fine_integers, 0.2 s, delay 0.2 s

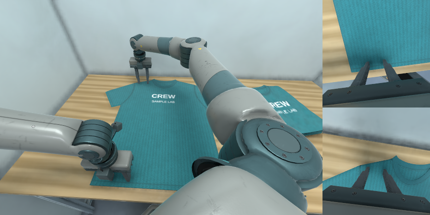R 762 -473 24, 4 -4 -100, -70 -71 0, 51. L 331 -49 23, 0 0 -100, -70 -71 0, 51. Base. Head -42 45. Camera 116 -57 537, 52 -47 -71, -67 -74 0
76223,-47346,2392,28833,-11806,771,5098,33070,-4856,2293,-29043,11934,-5,5099,0,0,0,-7330,7866

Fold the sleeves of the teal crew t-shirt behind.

76216,-47310,1991,28831,-11807,771,5098,33051,-4825,2002,-29040,11937,-10,5100,-2,7,3,-7300,7876
